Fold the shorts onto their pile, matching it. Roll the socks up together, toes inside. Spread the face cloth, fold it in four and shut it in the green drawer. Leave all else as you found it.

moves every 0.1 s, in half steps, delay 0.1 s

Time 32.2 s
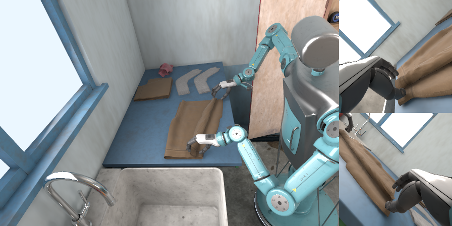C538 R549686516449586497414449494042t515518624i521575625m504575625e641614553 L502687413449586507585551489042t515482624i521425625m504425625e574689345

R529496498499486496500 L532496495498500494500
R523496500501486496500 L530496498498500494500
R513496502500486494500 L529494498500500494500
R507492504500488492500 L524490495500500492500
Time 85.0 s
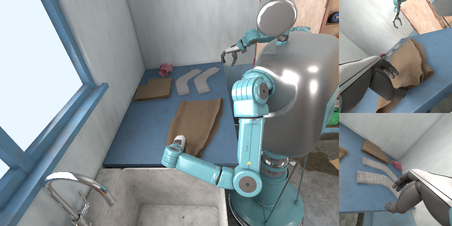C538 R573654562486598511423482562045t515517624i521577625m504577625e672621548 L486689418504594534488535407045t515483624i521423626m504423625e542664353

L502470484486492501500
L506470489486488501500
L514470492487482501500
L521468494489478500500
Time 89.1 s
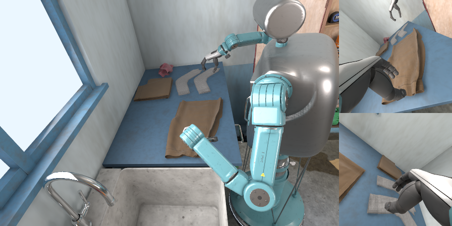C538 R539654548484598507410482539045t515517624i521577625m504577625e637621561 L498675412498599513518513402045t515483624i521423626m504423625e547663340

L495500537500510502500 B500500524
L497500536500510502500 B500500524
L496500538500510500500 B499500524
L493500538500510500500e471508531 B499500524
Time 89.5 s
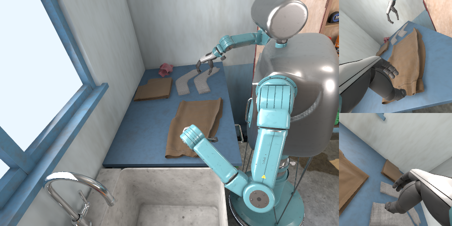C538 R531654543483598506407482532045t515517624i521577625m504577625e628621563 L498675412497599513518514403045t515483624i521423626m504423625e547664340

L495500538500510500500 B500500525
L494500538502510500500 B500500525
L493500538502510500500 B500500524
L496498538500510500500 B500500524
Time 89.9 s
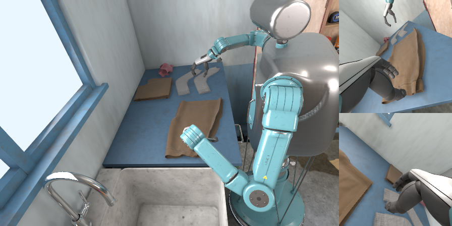C538 R522654536483598505405482525045t515517624i521577625m504577625e617621564 L498675412497599514518514403045t515483624i521423626m504423625e547665341

L496500538500510500500 B500501524
L495500538500510500500 B500501524
L494500538500510500500 B500500524
L494500536500510500500 B499500523
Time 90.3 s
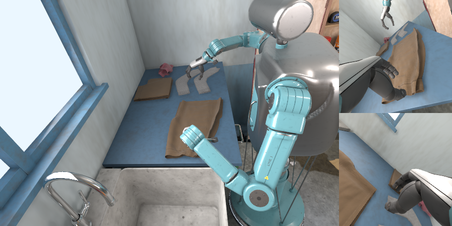C538 R514654530483598503403482518045t515517624i521577625m504577625e607621564 L498675412498599514518514403045t515483624i521423626m504423625e547665342

L495500536500508500500 B499500523
L495498536500508500500 B500500523
L494500535500510500500 B500500522
L495500536500510500500 B500500521
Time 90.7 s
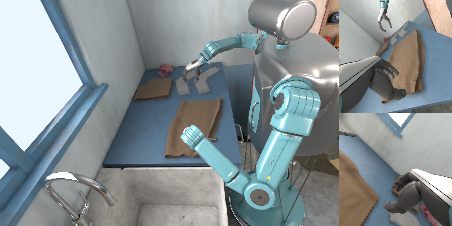C538 R508654522482598502402482510045t515517624i521577625m504577625e598621564 L498675412497599513519514403045t515483624i521423626m504423625e548665343

L497500532502508500500 B500500521
L495500532502508500500 B500500521
L494500532500508500500 B500500520
L494500530500508500500 B499501519
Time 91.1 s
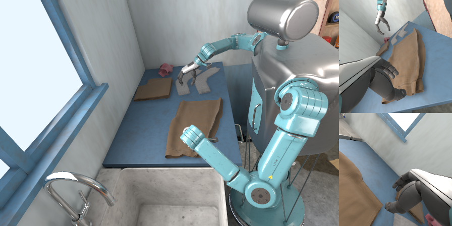C538 R501654516482598501402482504045t515517624i521577625m504577625e589621563 L498675412498599514518514403045t515483624i521423626m504423625e550665344

L496500530500508500500 B499501519
L497500526500506500500 B500500518
L496500526500506500500 B500500517
L495500528500506500500 B500500516
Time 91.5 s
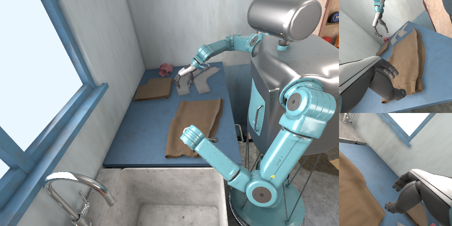C538 R497654509482598500402482498045t515517624i521577625m504577625e581621561 L498675412498599514519514403045t515483624i521423626m504423625e551664345

L498498525500506500500 B500500516
L496498522500506500500 B500500515
L497500520500506500500 B500500513
L497500520502506501500 B500500512
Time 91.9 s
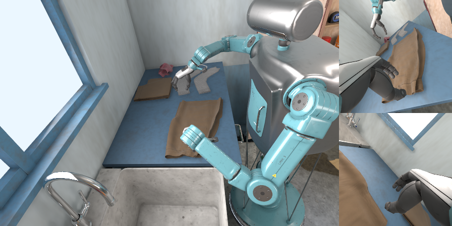C538 R493654504482598499402482493045t515517624i521577625m504577625e574621560 L498675412498599513519513403045t515483624i521423626m504423625e551664346

L497500518 B500500512
L498500516500504500500 B500500511
L498500514499504502500 B500500509
L498500514500504500500 B500500508
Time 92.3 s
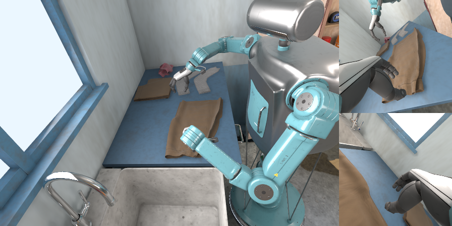C538 R490654499482598498402482490045t515517624i521577625m504577625e570621559 L498675412498599514519514403045t515483624i521423626m504423625e552663347

L497500512500504500500 B500500508
L498500510 B499500507
L499500506500502500500 B499500505
L499500506 B500500504
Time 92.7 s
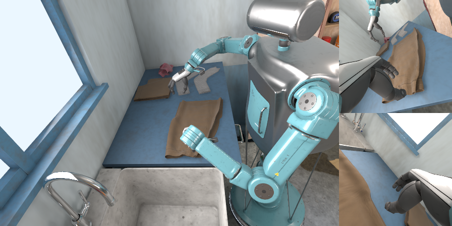C538 R488654497483598498402482487045t515517624i521577625m504577625e567621558 L498675412497599514519514403045t515483624i521423626m504423625e553663347

hold
L498500504 B500500502
hold
L502500501
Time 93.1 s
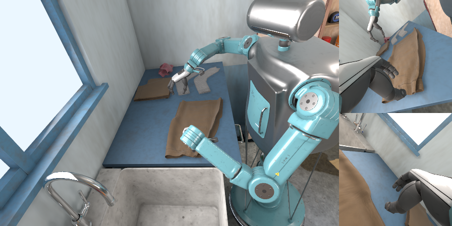C538 R488654496483598498402482487045t515517624i521577625m504577625e566621557 L498675412497599514519514403045t515483624i521423626m504423625e553663347

hold
hold
hold
E498500
E481500
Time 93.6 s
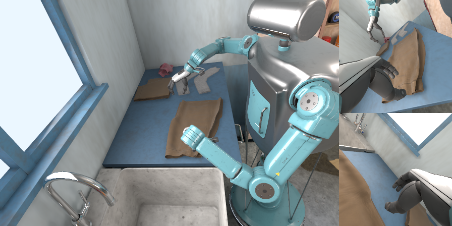C538 R488654496483598498403482486045t515517624i521577625m504577625e565621557 L498675412497599514519514403045t515483624i521423626m504423625e553663347

E452500
E422500
E404500
E407500
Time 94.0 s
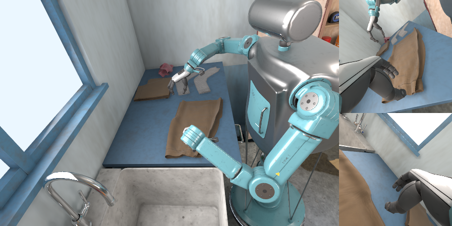C538 R488654496483598498403482486045t515517624i521577625m504577625e565621557 L498675412497599514519514403045t515483624i521423626m504423625e553663347

E430500
hold
hold
hold
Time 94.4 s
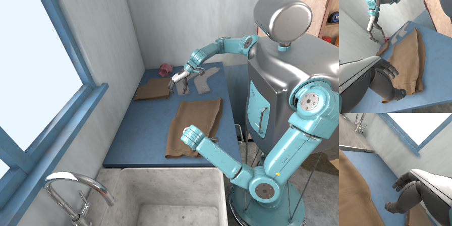C538 R488654496483598498403482486045t515517624i521577625m504577625e565621557 L498675412497599514519514403045t515483624i521423626m504423625e553663347

hold
hold
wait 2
R492504473502492498500 L500500502
R483510447502484498500 L502500502500498500500
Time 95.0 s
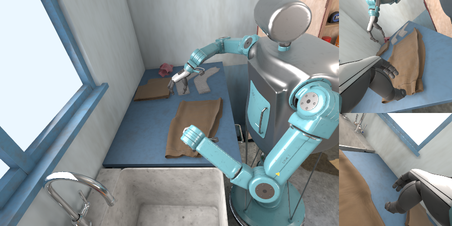C538 R488654495483598498403483486045t515517624i521577625m504577625e565621557 L498675412497599514519514403045t515483624i521423626m504423625e553663347

R478512434502480498500 L502500502
R478514430504478498500 L502500502500498500500
R477514428504476496500 L504500504500496500500
R477516426504476496500 L504502504
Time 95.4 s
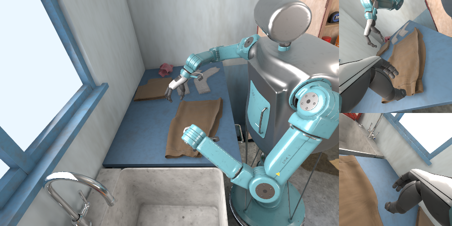C538 R483657481485599497406485470045t515517624i521577625m504577625e555630549 L498675412497599514521514403045t515483624i521423626m504423625e554663347

R477516424504474496500 L502502504500498500500
R477518424504474496500 L502502504500496500500
R477520426504472498500 L502502504
R477520426504472498500 L504502504500496500500
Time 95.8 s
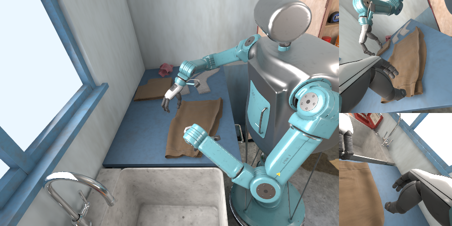C538 R478660464489599498413490452045t515517624i521577625m504577625e543636538 L499675413497599513523514404045t515483624i521423626m504423625e555664348

R477520428504470496500 L504502504
R480520430504470496500 L504504504500496500500
R480522434504470496500 L502506504
R480522436504470496500 L504504504500496500500
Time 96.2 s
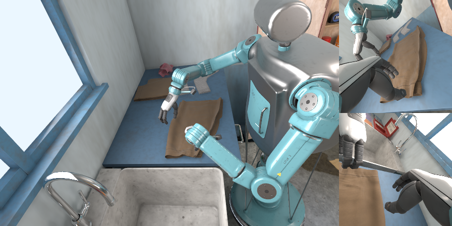C538 R474665449493600499425494434045t515517624i521577625m504577625e534638525 L500676414496599513526514404045t515483624i521423626m504423625e556665348

R483524439504470496500 L504504504
R485524441504468496500 L504506504500496500500
R485524447504468496500 L502506504500496500500
R488524453504470496500 L502506504500496500500
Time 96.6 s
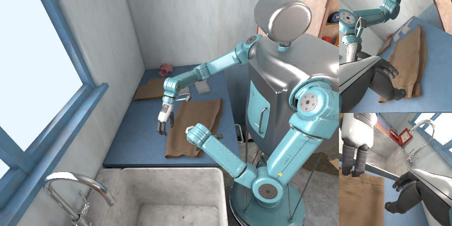C538 R470670436497600501443499418045t515517624i521577625m504577625e527638513 L501677415496599513529514405045t515483624i521423626m504423625e557666348

R488524457504470496500 L504506504500496500500
R490526461504470496500 L504506504
R491526467504470496500 L502508504500496500500
R494524472504470498500 L502508504
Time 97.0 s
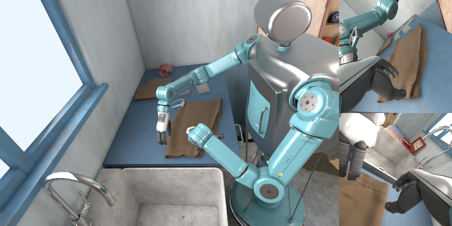C538 R468676427500600504463504407045t515517624i521577625m504577625e522636502 L501678416496599513531514406045t515483624i521423626m504423625e559667349

R496524478504474498500 L504508504502496500500
R496524482504478498500 L504510504500496500500
R497526484504486498500 L504514504500496500500
R499526486504492500500 L502518504
